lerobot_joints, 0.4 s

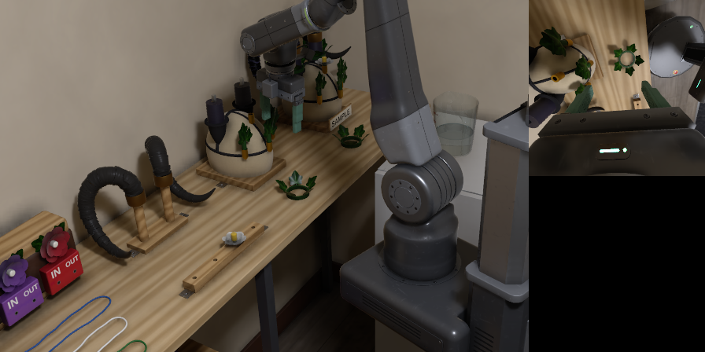R joints -6 23 94 0 60 -90, 498 -19 1061, 6 1 -100, -99 -11 -6, 89. Torso joints 492. Base. Camera -696 945 1796, 69 -52 -50, -64 -77 -8
{"j1.pos": -6.1, "j2.pos": 22.5, "j3.pos": 93.7, "j4.pos": 0.2, "j5.pos": 60.3, "j6.pos": -90.1, "grip.pos": 81, "t1.pos": 492.2, "forward.pos": 0.0, "left.pos": 0.0, "turn_left.pos": 0.0}

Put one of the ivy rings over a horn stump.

{"j1.pos": -4.3, "j2.pos": 26.6, "j3.pos": 101.7, "j4.pos": 0.3, "j5.pos": 50.4, "j6.pos": -88.7, "grip.pos": 100, "t1.pos": 492.2, "forward.pos": 0.0, "left.pos": 0.1, "turn_left.pos": 0.0}
